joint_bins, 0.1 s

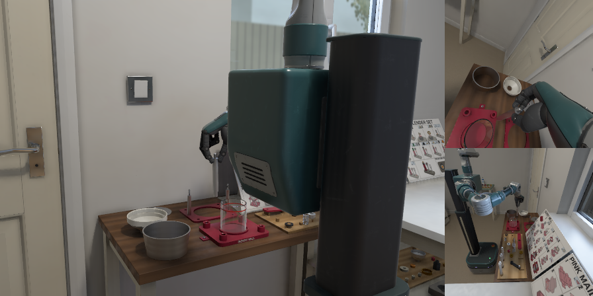R joints 85 54 -80 113 96 -61 -10, 484 -67 222, 0 0 -100, 38 92 0, 7, tips 15 36 124, 24 59 125, 6 57 125, -10 43 56, -22 42 51. Torso joints 673. Base. Camera -461 449 445, 86 -49 -18, -49 -87 2

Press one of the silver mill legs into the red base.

128 125 116 127 123 139 129 0 128 128 128 128 128 128 127 127 127 128 128 128 128 128 128 128 128 128 128
